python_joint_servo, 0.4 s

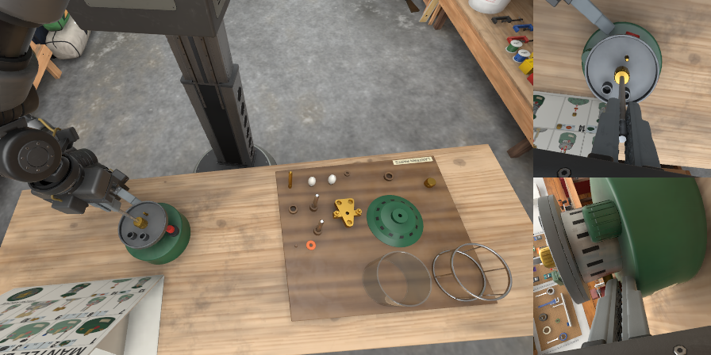R joints 39 35 -88 95 3 4 -46, 473 -19 85, 35 89 -30, -11 -28 -95, 3. L joints 116 -5 -135 91 -43 25 -165, 531 35 258, 0 0 -100, -15 99 0, 7. Torso joints 930. Base. Camera 651 413 735, -43 -13 -89, -17 98 -6
right.servo_j([0.679, 0.618, -1.544, 1.653, 0.056, 0.069, -0.801])
right.gripper.move(0.003)
left.servo_j([2.017, -0.087, -2.349, 1.586, -0.747, 0.438, -2.879])
left.gripper.move(0.007)
torso.move(0.930)
base.move(0.000, 0.000, 0.000)

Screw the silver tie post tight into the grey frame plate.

right.servo_j([0.681, 0.617, -1.545, 1.647, 0.052, 0.065, -0.798])
right.gripper.move(0.007)
left.servo_j([2.027, -0.099, -2.370, 1.583, -0.720, 0.449, -3.004])
left.gripper.move(0.000)
